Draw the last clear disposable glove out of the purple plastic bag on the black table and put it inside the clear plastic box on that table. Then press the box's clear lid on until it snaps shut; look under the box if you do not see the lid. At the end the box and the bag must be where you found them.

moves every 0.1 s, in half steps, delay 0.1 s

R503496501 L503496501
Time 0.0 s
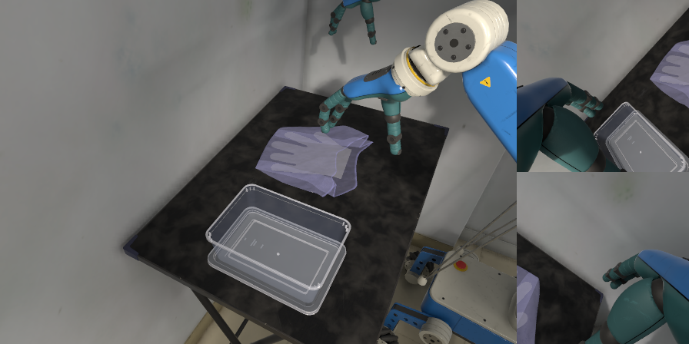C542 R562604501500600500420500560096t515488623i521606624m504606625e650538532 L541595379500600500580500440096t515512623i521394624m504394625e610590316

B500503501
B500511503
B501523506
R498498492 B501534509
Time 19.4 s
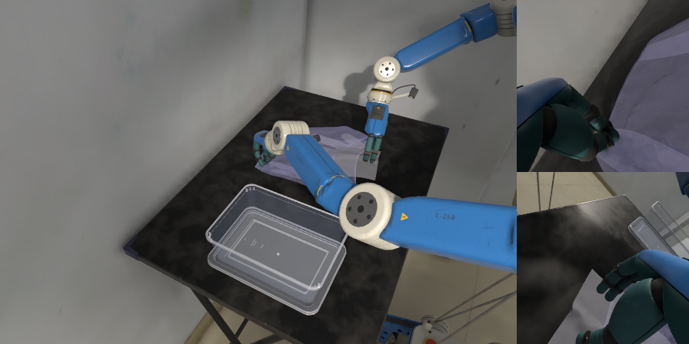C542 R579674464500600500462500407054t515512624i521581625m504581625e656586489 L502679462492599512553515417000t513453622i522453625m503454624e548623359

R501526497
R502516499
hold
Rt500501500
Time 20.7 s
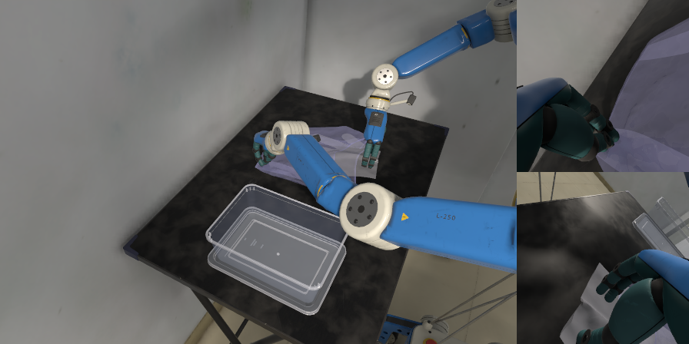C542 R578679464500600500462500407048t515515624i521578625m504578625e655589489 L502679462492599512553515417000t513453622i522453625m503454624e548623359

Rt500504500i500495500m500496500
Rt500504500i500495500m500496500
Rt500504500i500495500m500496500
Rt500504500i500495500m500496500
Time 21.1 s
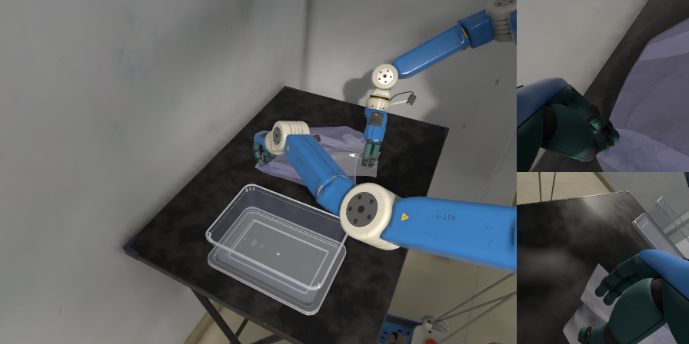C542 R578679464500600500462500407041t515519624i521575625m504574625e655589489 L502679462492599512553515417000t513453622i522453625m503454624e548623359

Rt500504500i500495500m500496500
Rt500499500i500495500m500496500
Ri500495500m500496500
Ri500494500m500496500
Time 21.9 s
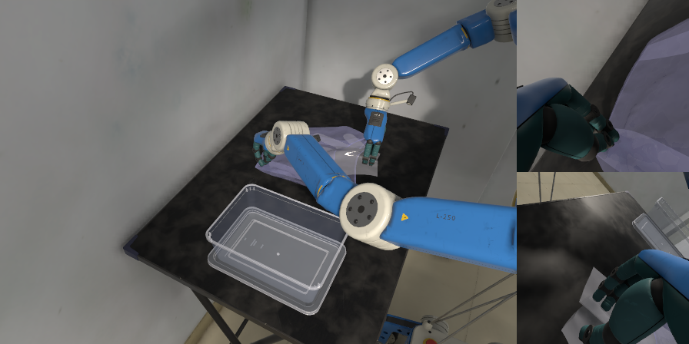C542 R578679464500600500462500407030t515520624i521566626m504564625e655589489 L502679462492599512553515417000t513453622i522453625m503454624e548623359

Rm500496500
Ri500496500m500496500
Ri500495500m500496500
Ri500495500m500496500
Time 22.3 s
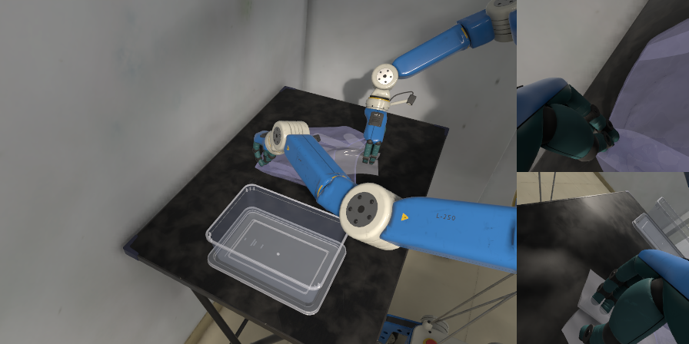C542 R578679464500600500462500407024t515520624i521560625m505558625e655589489 L502679462492599512553515417000t513453622i522453625m503454624e548623359

Ri500495500m500496500
Ri500494500m500496500
Ri500494500m500496500
Ri500494499m500496500
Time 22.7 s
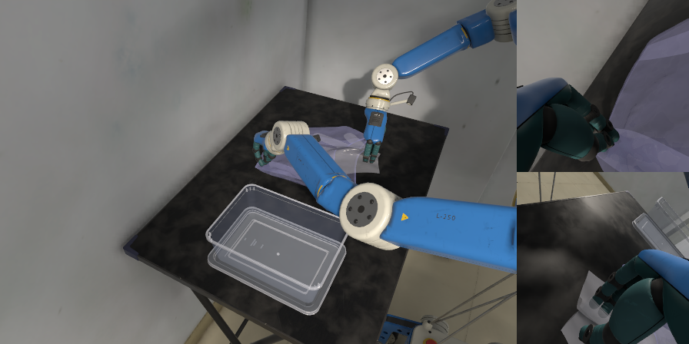C542 R578679464500600500462500407020t515520624i521555626m505554625e655589489 L502679462492599512553515417000t513453622i522453625m503454624e548623359

Ri500494498m500495500
Rm500495500
Rt501508499m500500499
Rt501515498i499495499m500500499
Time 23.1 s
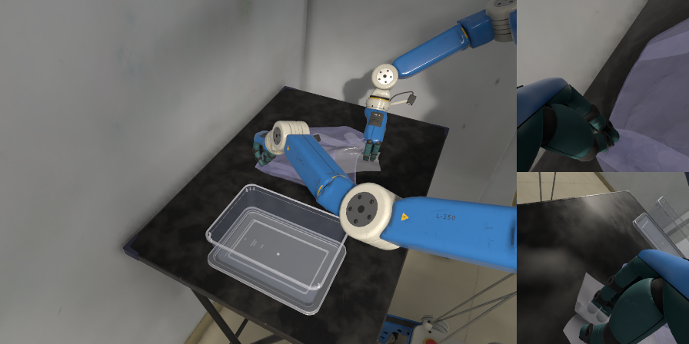C542 R579679464500600501462500407012t515521624i521547624m505547625e655589489 L502679462492599512553515417000t513453622i522453625m503454624e548623359

Rt502520496i499492497m500498498
Ri499492497
Rt501511498i499492497m500496499
Rt501511497i499491496m500496499
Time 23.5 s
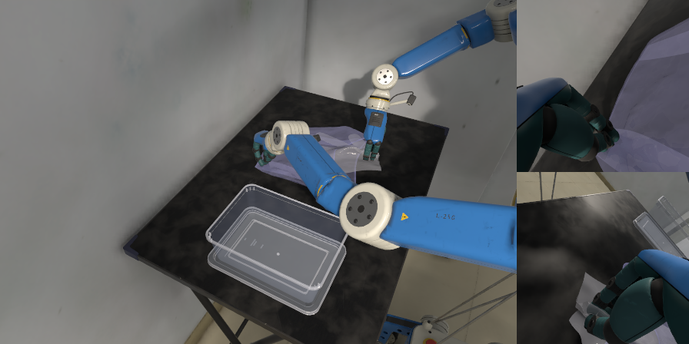C542 R579679464500600501462501407000t515532623i520545624m504546623e655589489 L502679462492599512553515417000t513453622i522453625m503454624e548623359

R504496495t501512497m500496499
R510488494t501513497e503488501
R520478490
R528468488t501514496
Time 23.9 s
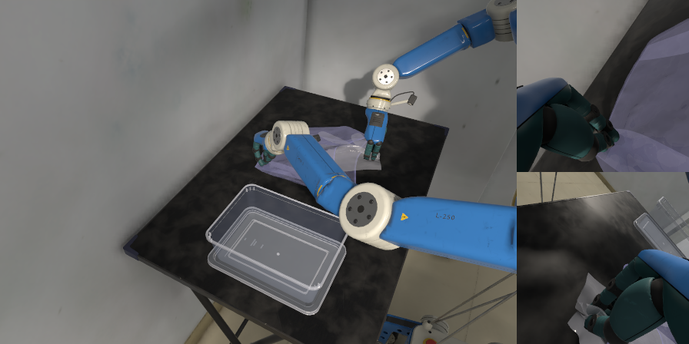C542 R579679464500600500462500407000t515532623i521545624m504544623e655588489 L502679462492599512553514417000t513453622i522453625m503454624e548623359

R537464484
R542460484
R544452484
R540440485
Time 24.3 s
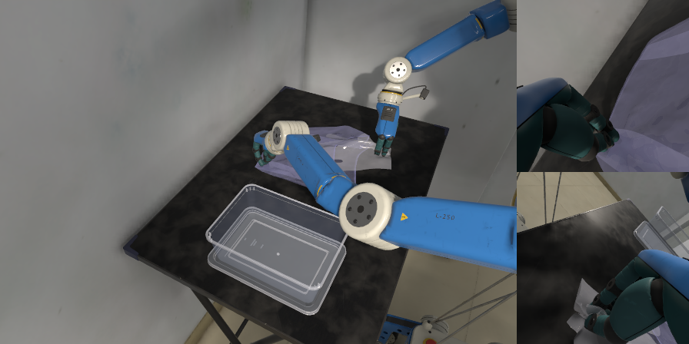C542 R586672461500600501462501407000t515533623i521545624m504543623e662582488 L502679462492599512553514417000t513453622i522453625m503454624e548623359

R534428486
R527416486
R520412487
R515410486
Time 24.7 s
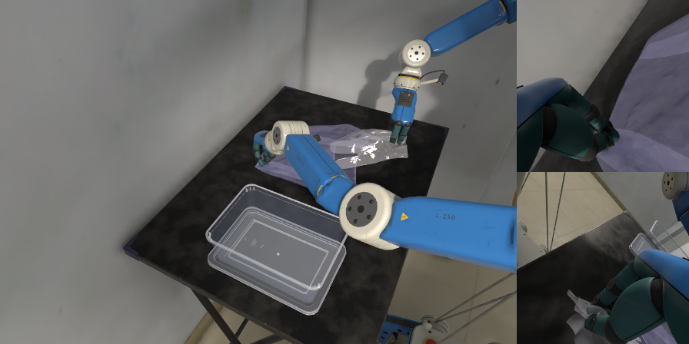C542 R594656459500600501462501407000t515533623i521545624m504543623e673569484 L502679462492599512553514417000t513453622i522453625m503454624e548623359

R507408484
R492408479
R478408476
R470408471
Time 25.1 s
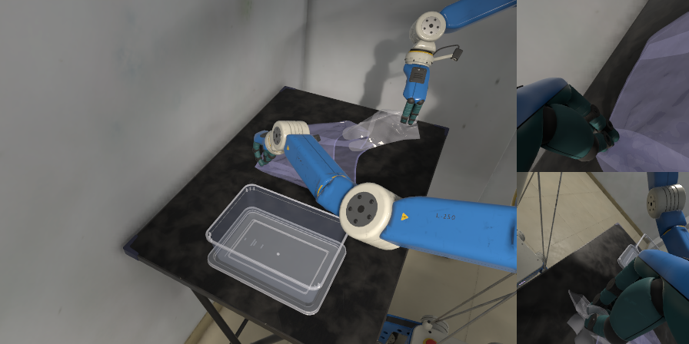C542 R595640456500600501462501407000t515533623i521545624m504543623e677564482 L502679462492599512553514417000t513453622i522453625m503454624e548623359

R466406472
R465406470
R470422474
R483458484e483492503
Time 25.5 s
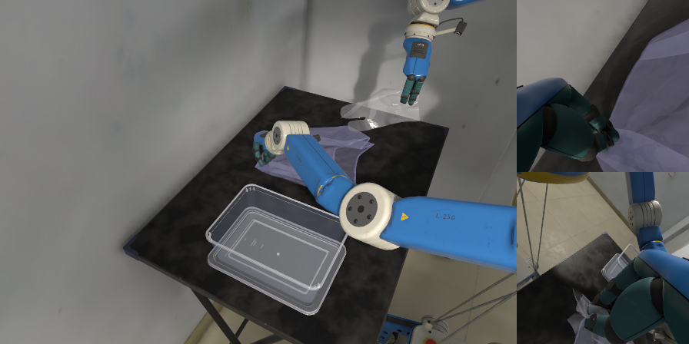C542 R588622451500600501462501407000t515533623i521545624m504543623e674562482 L502679462492599512553515417000t513453622i522453625m503454624e548623359

R496486493
hold
hold
hold
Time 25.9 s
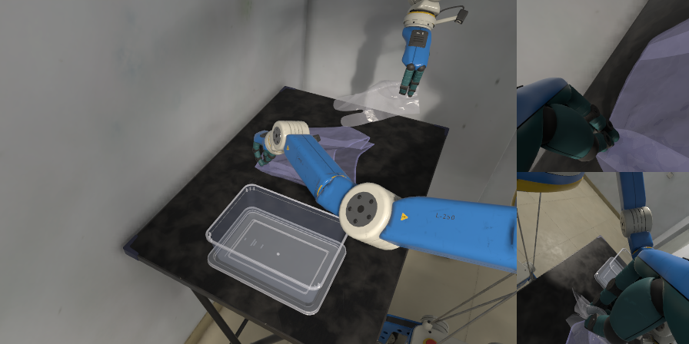C542 R586617449500600500462500407000t515533623i521545624m504543623e673561483 L502679462492599512553515417000t513453622i522453625m503454624e548623359

hold
hold
hold
hold
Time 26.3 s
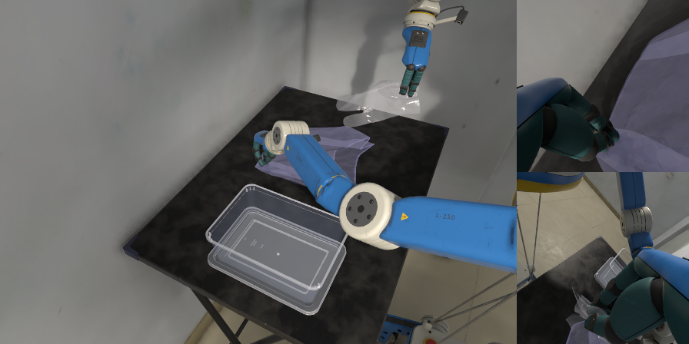C542 R586617449500600500462500407000t515533623i521545624m504543623e673561483 L502679462492599512553515417000t513453622i522453625m503454624e548623359

hold
hold
hold
hold
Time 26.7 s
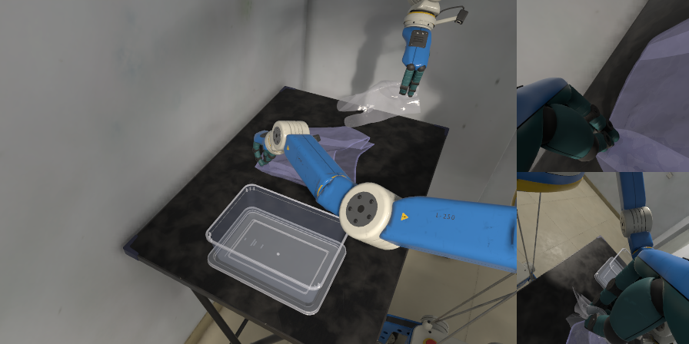C542 R586617449500600500462500407000t515533623i521545624m504543623e673561483 L502679462492599512553515417000t513453622i522453625m503454624e548623359

hold
hold
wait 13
R490492487 L500462493
R479484478 L501426486t505481490i498513493m501503497
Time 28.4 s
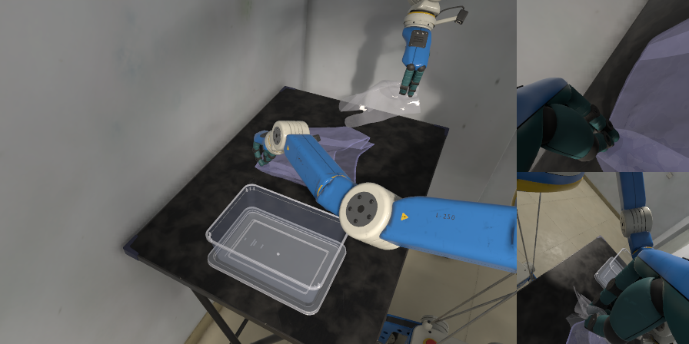C542 R586617449500600500462500407000t515533623i521545624m504543623e672561483 L502679462492599512554514417000t513453622i522453625m503454624e547623358

R474480469 L497406469t503506500i499493500m500486501
R472480466 L495412447t502525502i501475502m500479501
R470482462 L493418424t502528503i501479501m500476502
R463482459 L493424408i500482500m501484501
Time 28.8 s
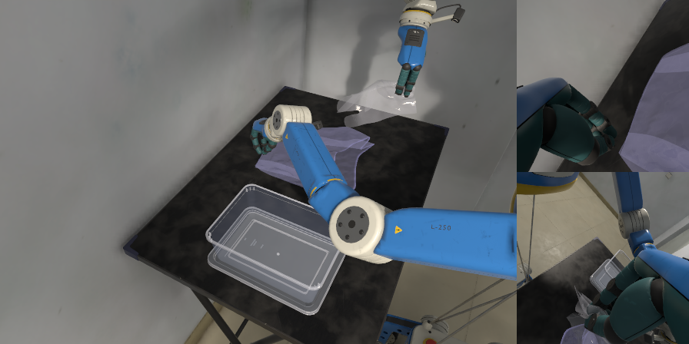C542 R582614444500600500462500407000t515533623i521545624m504543623e667562484 L501664457491599512554515417002t514460622i521443625m503442625e542624350

R452484449500498500500 L491426402m501491500
R436486438500496500500 L491428402500502500500
R425488429500494500500 L491442402502508499500e469498416
R418488424499494503500 L490456400503516498500
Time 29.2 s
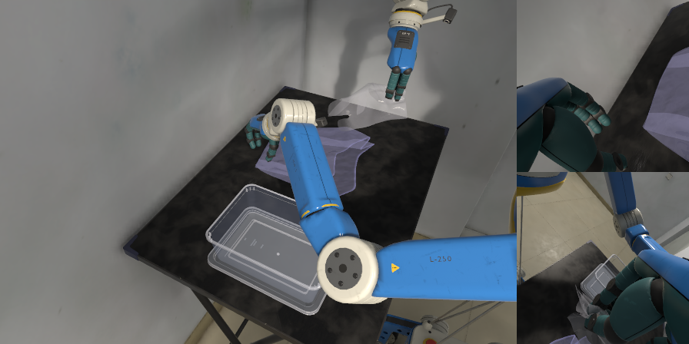C542 R570611433500600500464500407000t515533623i521545624m504543623e648565487 L500648436491599513553516416041t515482625i521426626m504425625e534627328

R415488419499494503500e377506487 L488472397506526499500
R416488418500494500500e379502478 L490486396507534500500
R416488418500494500500e382500469 L490494396509540499500
R415490419501494502500e383502459 L488496397511542498500
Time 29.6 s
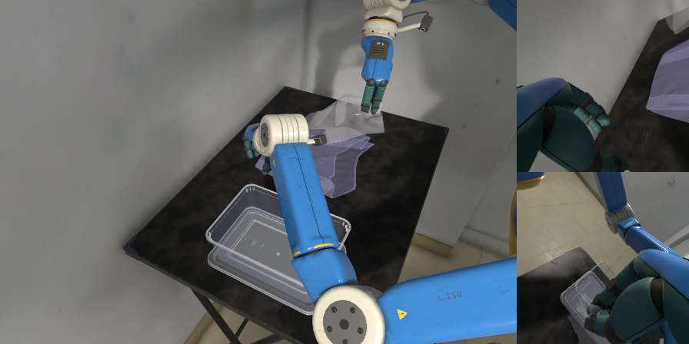C542 R555610419500600500468500405000t515533623i521545624m504543623e630566485 L498643419493598517539518410042t515482625i521425626m504425625e532627313

R416490420501492502500e387500450 L488496397511540498500
R416488420501494502500e394498443 L488498397511540498500
R421492422499494503500e404502439 L488498397510540501500
R427498423499494503500e415504438 L486496398510540501500
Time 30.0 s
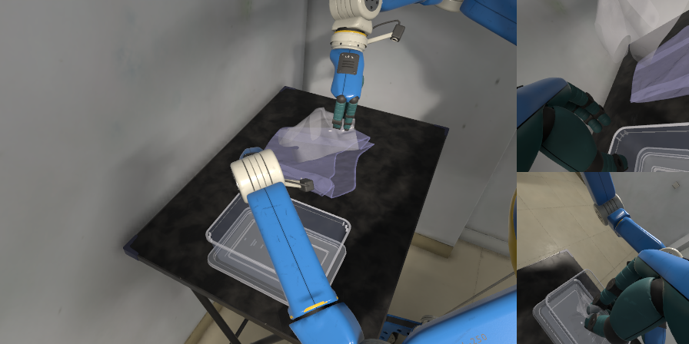C542 R536608401501600501473501404000t515533623i521545624m504543623e602566472 L496643396500597525510525404042t515482625i521425626m504425625e534627290

R438508426e424508438 L487496400511540498500
R447518429e435510441 L487498400511542498500
R456528433e445514445 L487498400512542500500
R463530440e451516448 L489498401510540501500
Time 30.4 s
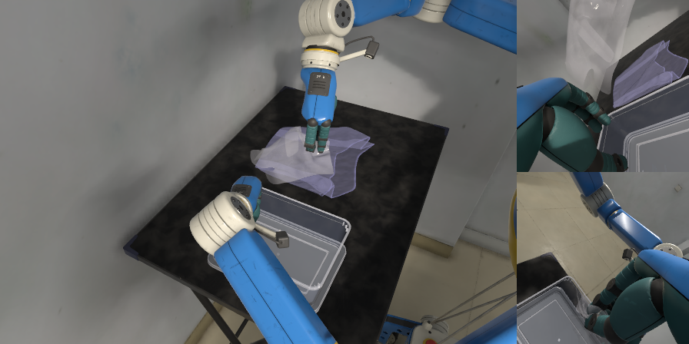C542 R524610388500600500475501403000t515533623i521545624m504543623e591567462 L494643378507595530486531406042t515482625i521425626m504425625e537626282

R478518460e469512465 L489496401509540499500
Re490506487 L490496408509538499500
R503498501 L494496440507526500500
L500496477
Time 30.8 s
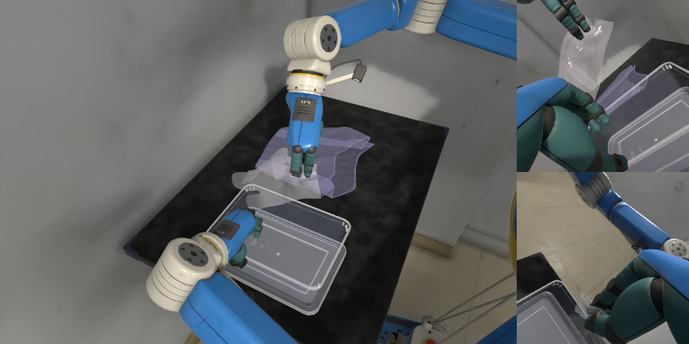C542 R519614379500600501475501403000t515533623i521545624m504543623e585569455 L492643359516593534461537416042t515482625i521425626m504425625e537624278

hold
hold
hold
hold
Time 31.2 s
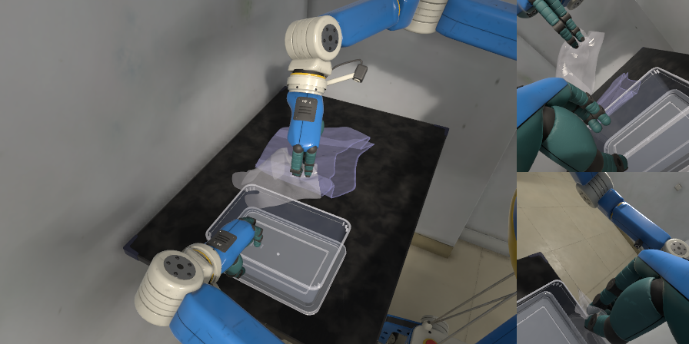C542 R519614379500600500475500403000t515533623i521545624m504543623e585569456 L492643356517592534457538418042t515482625i521425626m504425625e537624277

hold
R506496501 L502498503
hold
R504496502
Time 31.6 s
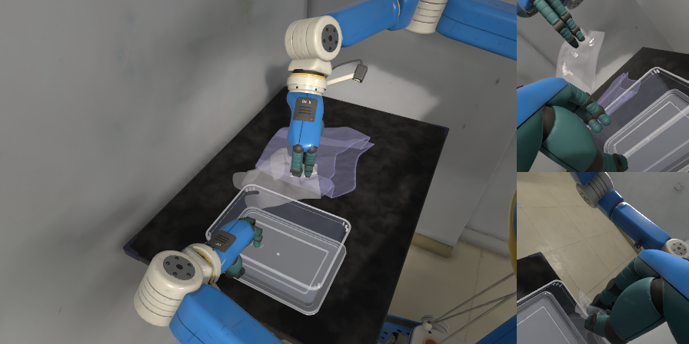C542 R519614379500600500475500403000t515533623i521545624m504543623e585569456 L492643356517592534457538418042t515482625i521425626m504425625e537623277

hold
hold
hold
R509522488 L511506514
R513546475 L518514526
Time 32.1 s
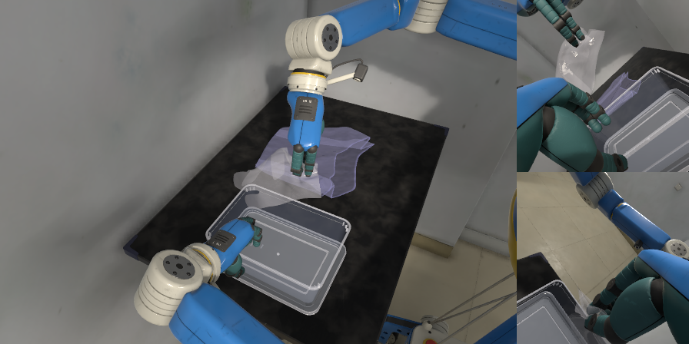C542 R519614379500600500475500403000t515533623i521545624m504543623e586569456 L492643356517592534457538418042t515482625i521425626m504425625e537624278

R515562474 L522520531
R512564481e490526492 L519520531
R510570486 L516522526
R509572492 L515524521
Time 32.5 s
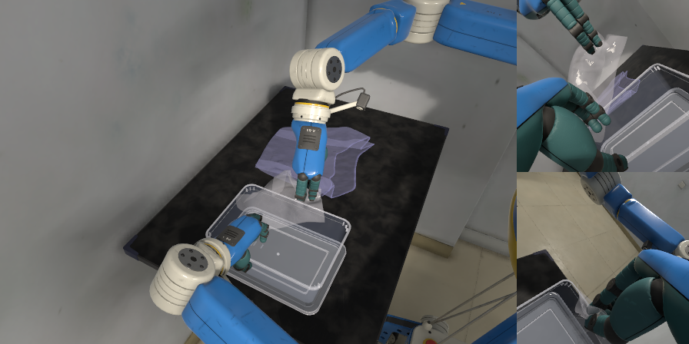C542 R521629374500600501475500403000t515533623i521545624m504543623e584575455 L496649363517592534457538418042t515482625i521425626m504425625e538627280

R507574496 L510528513
R506572499 L507530507
R506572499 L504530502
R506570499e499538494 L503530501
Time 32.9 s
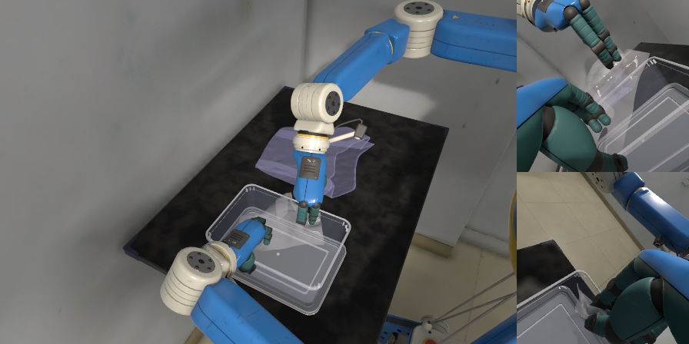C542 R522642373500600500475500403000t515533623i521545624m504543623e584582454 L497654364517592534457538418042t515482625i521425626m504425625e539629281

R506568499e498534492 L503530501
R506566501e496536490 L503530501
R507566503e500542493 L503532501
R505564504e498540489 L503528501
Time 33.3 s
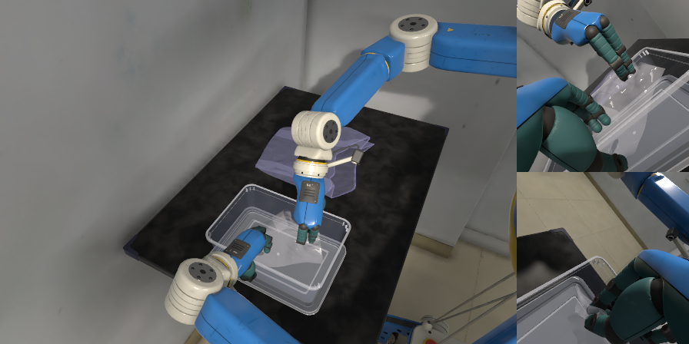C542 R523657373500600500475500403000t515533623i521545624m504543623e583589453 L497661364517592535457539418042t515482625i521425626m504425625e541631282

R505564504 L503518501
R504558502
R504536502
R504514502 L503496501
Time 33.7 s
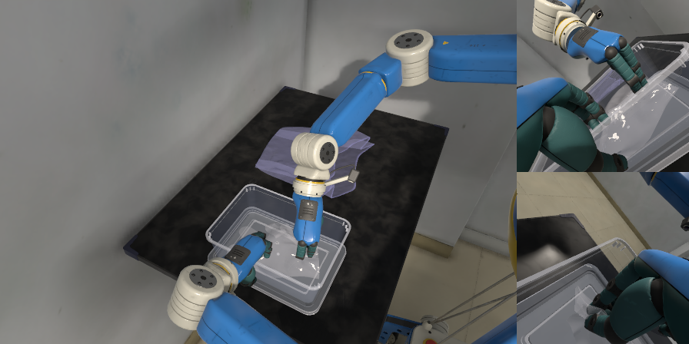C542 R523670374500600500475500403000t515533623i521545624m504543623e584598452 L497665364517592534457538418042t515482625i521425626m504425625e541633283

hold
hold
hold
hold
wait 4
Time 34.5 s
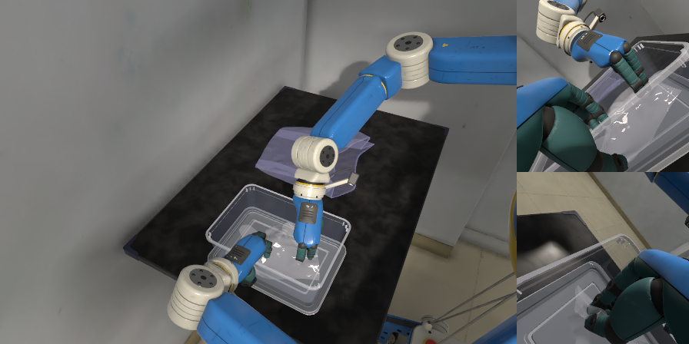C542 R523670374500600500475500403000t515533623i521545624m504543623e584598452 L497665364517592534457538418042t515482625i521425626m504425625e541633283

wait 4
R502496499 L503500498497500499500t500494500i500504500m500504500
R502494499t501509498i500498499m500504501 L502504496t500493500i500505500m500505500
R503492501t501498500i501516504m500518503 L502504496t500493500i500505500m500505500
R503492501t500488501i500524503m500529504 L502500499498500501500t500494500i500506500m500505500
R503488501t500485501i500528502m500521501 Lt500495500i500506500m500505500
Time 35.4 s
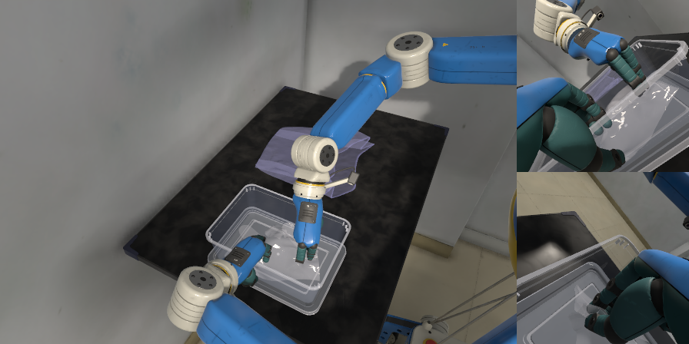C542 R523670374500600500475500403013t515530624i521556627m504560626e584598452 L497666364517593533458537418028t515474625i521432626m504431625e541633283

R501482502m500515499 L503496501t500495500i500506500m500505500
R500464504i500510498 Lt500495500i500506500m500505500
R500446507 Lt500495500i500506500m500505500
R499428510i500501499m500502500e500458512 Lt500495500i500506500m500505500
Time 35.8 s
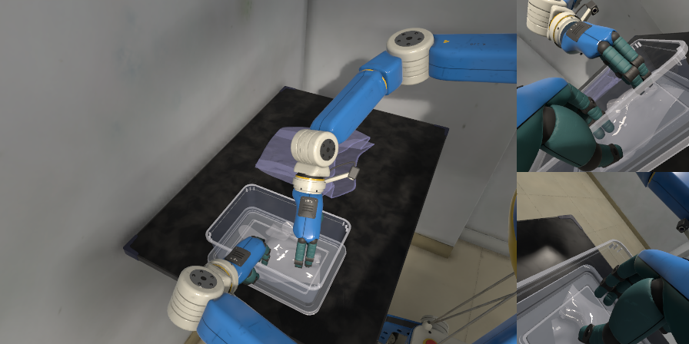C542 R523664375500600500475500403041t515519624i521575626m504574625e584595453 L497666364517593533457537417015t515468625i521439626m504437625e541633283

R499418514e501452513 Lt500494500i500506500m500505500
R502420527 Lt500494500i500506500m500505500
R508434544 Lt500494500i500506500m500505500
R514454569 Lt500494500i500505500m500506500
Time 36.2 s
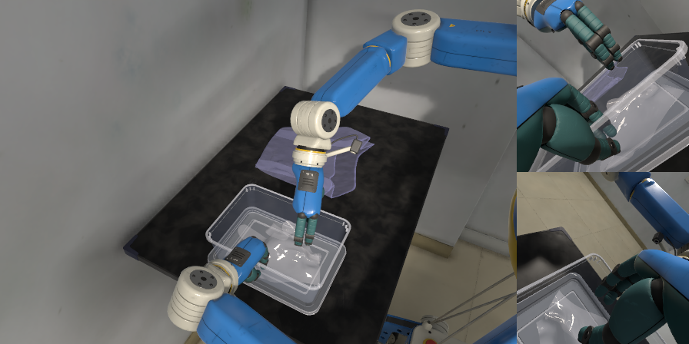C542 R522650378499600500475500403042t515518624i521575625m504575625e585588456 L497666363517593533457537417003t515462625i521445626m504442626e541633283

R521472588 Lt500497500i500502499m500506500
R524484600e551496553 Lt500494498i500507498m500501499
R525490605499502498500e555496551 Lt501484494i499511496m500502498
R525496597496506498500e554500546 Lt503475490i499515494m500504497
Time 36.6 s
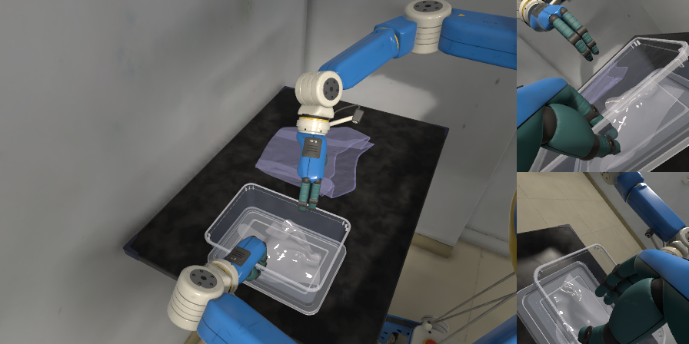C542 R526645399499600500474500403042t515518624i521575625m504575625e597585469 L497666364517593533457537417000t515461625i521448626m504446625e541632283

R523504591493512497500 Lt503474489i499516493m500506497
R520510582490520495500
R517516574487528494500 L503496501
R516522568484532493500 Lm501507496
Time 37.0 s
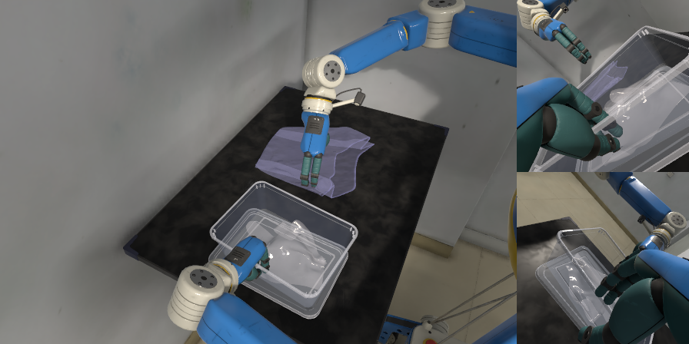C542 R530647415502600493462494408042t515518624i521575625m504575625e608588477 L497666364517593533458537417000t516460625i528451625m504445626e541633282

R514522562485530495500
R511512540489520497500
R506504517 Li492514493m500508496
R503498501500502500500
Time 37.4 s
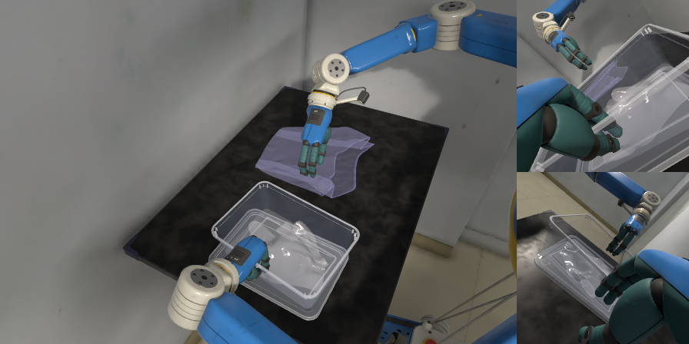C542 R532650424503599485449489415042t515518624i521575625m504575625e615591481 L497666364517593533458537417000t516460625i527450625m505445625e541633283

hold
Lt505476490
hold
hold
Rt500498500i500504501m500497499
